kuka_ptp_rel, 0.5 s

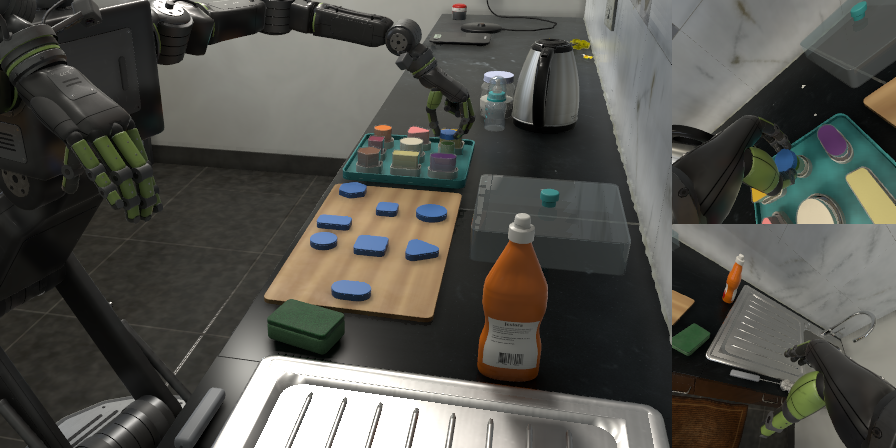R joints 76 67 -40 114 75 -99 37, 451 -329 290, 0 0 -100, 100 0 0, 96, tips 15 -12 123, 21 106 124, 4 106 125, -13 107 122, -28 104 102. L joints 65 88 -73 78 85 -45 9, 460 617 79, 0 0 -100, -96 -27 0, 28, tips 14 -26 124, 23 -67 125, 6 -71 126, -10 -43 56, -22 -42 51. Torso joints 389. Base. Camera 1033 -844 602, -46 78 -43, 87 50 -1

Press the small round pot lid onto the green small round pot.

L: PTP_REL {A1 -1.69, A2 -0.50, A3 -0.98, A4 -0.41, A5 0.02, A6 2.64, A7 0.42}
L: GRIP(13.5)
